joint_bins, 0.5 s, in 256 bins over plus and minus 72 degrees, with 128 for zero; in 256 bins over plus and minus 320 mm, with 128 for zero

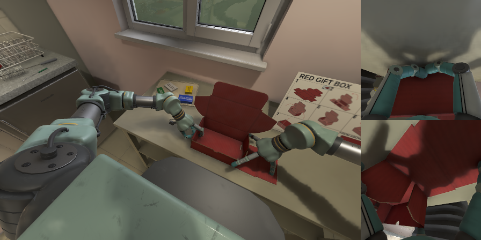R joints 81 42 -104 107 -108 68 22, 435 -133 30, -8 31 -95, -93 -37 -4, 142, tips 0 -109 127, 96 55 128, -97 56 128. L joints 58 50 -82 106 -108 58 63, 441 128 7, 4 -59 -81, 86 43 -27, 20, tips 0 18 130, -2 4 127, -27 -16 132. Torso joints 368. Base. Head 27 52. Camera 87 35 597, 55 29 -78, 46 -89 0

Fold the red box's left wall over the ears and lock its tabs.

128 128 128 127 128 128 127 255 128 128 128 128 128 128 128 128 128 129 128 128 128 128 129 128 9 128 128 128 128 128 128 128 128 128 128 128 128 128 128 128
